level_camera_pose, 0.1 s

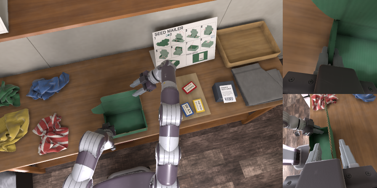R -40 1103 459, -73 65 -23, -25 7 97, 45. L -212 1342 326, -15 79 59, 97 1 24, 13. Base. Camera 1390, 0 93 37, 100 0 0
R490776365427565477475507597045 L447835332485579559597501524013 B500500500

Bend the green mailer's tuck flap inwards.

R483779364428565475476510596005 L447835332484579559597501524008
